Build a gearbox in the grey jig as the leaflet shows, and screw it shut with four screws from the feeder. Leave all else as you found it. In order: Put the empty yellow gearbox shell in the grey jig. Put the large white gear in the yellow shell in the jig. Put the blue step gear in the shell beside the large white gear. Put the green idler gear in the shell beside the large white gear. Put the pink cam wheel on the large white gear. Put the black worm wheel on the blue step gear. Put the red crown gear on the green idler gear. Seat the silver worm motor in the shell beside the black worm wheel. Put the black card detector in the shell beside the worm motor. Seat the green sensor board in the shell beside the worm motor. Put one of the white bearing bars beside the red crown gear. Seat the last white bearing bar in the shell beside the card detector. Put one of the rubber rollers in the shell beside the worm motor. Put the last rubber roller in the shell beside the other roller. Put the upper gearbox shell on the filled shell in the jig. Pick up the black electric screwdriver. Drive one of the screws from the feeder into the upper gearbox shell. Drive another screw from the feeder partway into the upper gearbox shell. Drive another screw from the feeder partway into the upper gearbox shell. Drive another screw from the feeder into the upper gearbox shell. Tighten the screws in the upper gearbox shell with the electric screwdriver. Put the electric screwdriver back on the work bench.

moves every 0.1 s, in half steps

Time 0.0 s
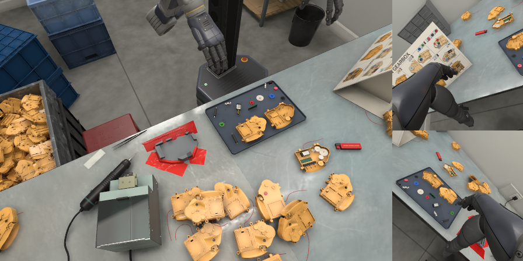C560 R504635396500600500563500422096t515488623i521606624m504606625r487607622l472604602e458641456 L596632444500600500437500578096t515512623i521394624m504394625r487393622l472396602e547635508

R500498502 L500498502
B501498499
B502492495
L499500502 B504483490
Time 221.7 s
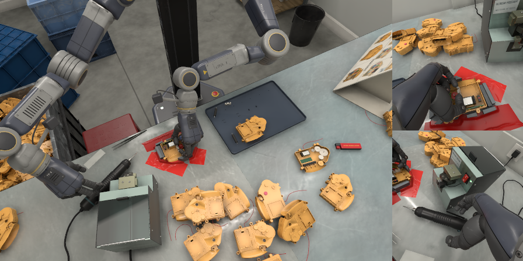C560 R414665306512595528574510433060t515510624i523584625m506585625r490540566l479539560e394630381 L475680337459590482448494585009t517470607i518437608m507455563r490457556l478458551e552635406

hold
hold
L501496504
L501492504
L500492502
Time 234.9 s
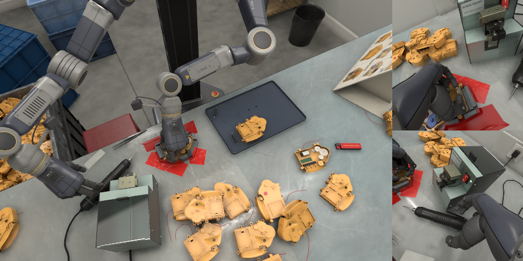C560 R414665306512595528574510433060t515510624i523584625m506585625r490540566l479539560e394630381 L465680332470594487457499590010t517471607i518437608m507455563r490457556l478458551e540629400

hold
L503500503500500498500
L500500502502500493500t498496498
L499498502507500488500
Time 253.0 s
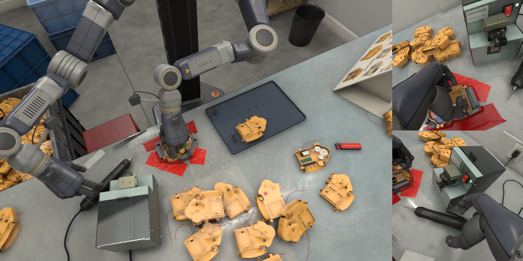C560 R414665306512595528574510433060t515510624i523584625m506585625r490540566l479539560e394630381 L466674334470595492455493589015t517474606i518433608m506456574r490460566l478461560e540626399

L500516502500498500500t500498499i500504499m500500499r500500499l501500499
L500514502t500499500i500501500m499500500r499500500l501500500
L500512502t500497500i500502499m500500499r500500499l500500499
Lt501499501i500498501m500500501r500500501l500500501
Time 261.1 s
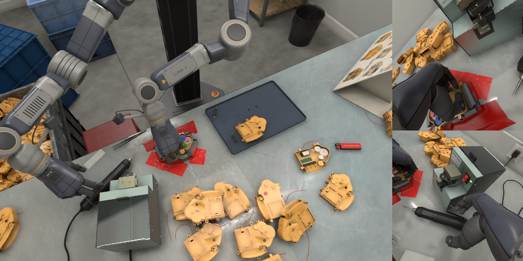C560 R414665306512595528574510433060t515510624i523584625m506585625r490540566l479539560e394630381 L466681333500600505456496590005t518467606i518440607m506455571r490459565l479460558e520621398

L500496502r500500501
L500494502i499497501m500500502
L500490502t500506501i499493501m500501501l500501501
L503486505i499493501
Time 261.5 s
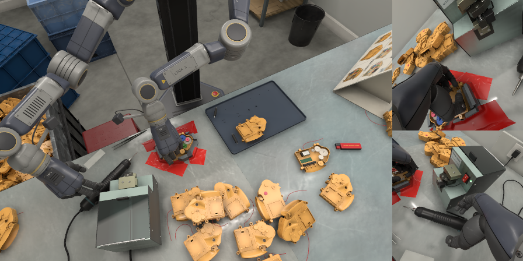C560 R414665306512595528574510433060t515510624i523584625m506585625r490540566l479539560e394630381 L466680333500600505456496590008t518469607i517435608m507456573r490459566l478460559e520620398

L506482507t500504500i500497500m500501501
L503482505i500501499
L503488505
L503494503
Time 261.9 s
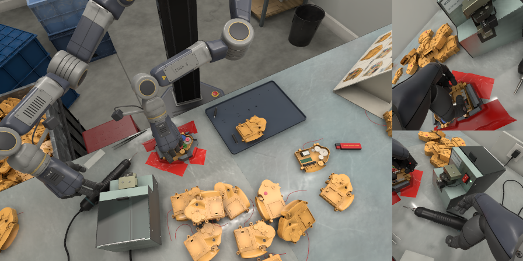C560 R414665306512595528574510433060t515510624i523584625m506585625r490540566l479539560e394630381 L466677333500600505456496590013t518473607i517433608m507457574r490459566l478461560e522620397

Li500501500
hold
hold
L501490504
L501482504
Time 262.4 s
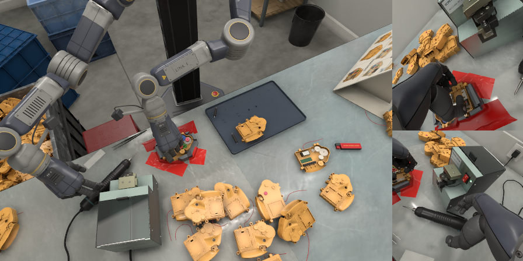C560 R414665306512595528574510433060t515510624i523584625m506585625r490540566l479539560e394630381 L466676333500600505456496590013t518473607i517433608m507457574r490459566l478461560e522619397

L500476502
L502474501
hold
L501494504
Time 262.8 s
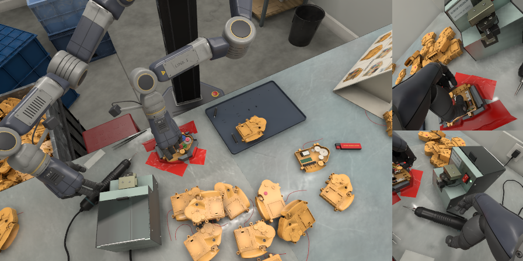C560 R414665306512595528574510433060t515510624i523584625m506585625r490540566l479539560e394630381 L466672333500600505456496590013t518473607i517433608m507457574r490459566l478461560e522618396

L501498504
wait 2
Lt512495503i500492503m499500506r500501501
Lt534477500i500466510m498489531r499500517l500500504
Lt546459489i502443503m497447551r496474548l497492529
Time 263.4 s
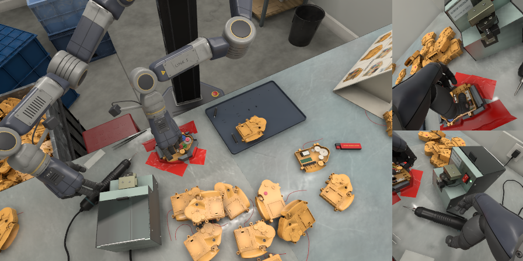C560 R414665306512595528574510433060t515510624i523584625m506585625r490540566l479539560e394630381 L466672333500600505456496590013t531467610i517423613m506457584r490461570l478461561e522618396

Lt537445475i506435486m498403530r493422547l487456544
Lt510444466i508461484m500401496r493402517l481426527
Lt491459473i507484489m501438476r496423488l481428500
Lt488478485i505493493m501488492l494460486
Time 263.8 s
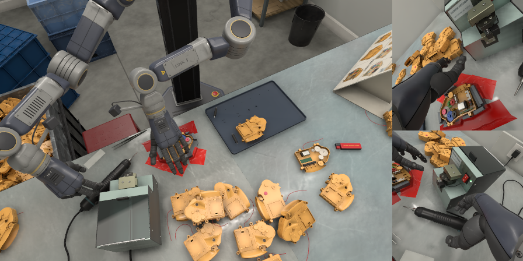C560 R414665306512595528574510433060t515510624i523584625m506585625r490540566l479539560e394630381 L466672333500600505456496590032t565404578i524363602m504352608r483369609l460395600e522618396

Lt494496499i503499499m500509507r500491492l500485488
Lt496507510i503508508m500555521r501520512l502502501
Lt490515517i502524519m501596494r505576512l507541514
Lt481520517i502527519m501594454r507600475l515577494
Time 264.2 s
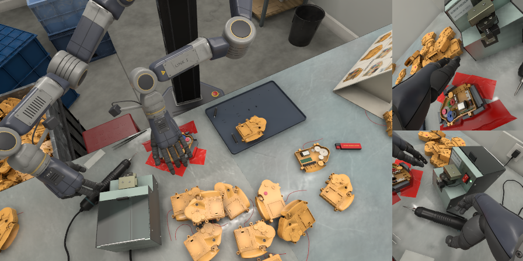C560 R414665306512595528574510433060t515510624i523584625m506585625r490540566l479539560e394630381 L466672333500600505456496590002t555404584i528369609m506406626r484387617l462392597e522618396

Lt477517511m500554439r506576442l516572463
Lt484511505i500510505m500513458r503530445l516538454
Lt493502499i500504502l508507470
Lt499502500m500500495l501500492
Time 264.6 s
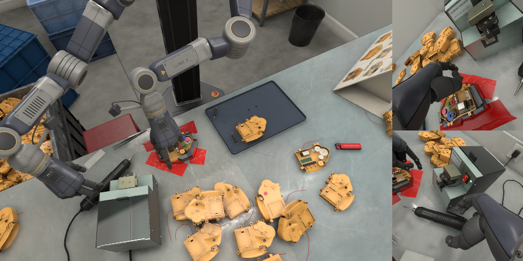C560 R414665306512595528574510433060t515510624i523584625m506585625r490540566l479539560e394630381 L466672333500600505456496590000t533420594i529389621m505460566r490463561l479463560e522618396

Li500501500m500500498r500500498l500500497
L504498507500506500500l500500498
L505500513498512500500l500500498
L510502522498518500500l500500498
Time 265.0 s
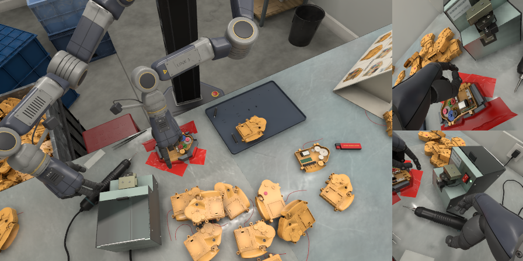C560 R414665306512595528574510433060t515510624i523584625m506585625r490540566l479539560e394630381 L467672335500600505460496592000t533421594i529390621m505460564r490463559l478463556e525618396

L514500530498526500500
L517500535498532500500e563510503
L518502537496534501500l500499499e565508504
L518502537496534501500
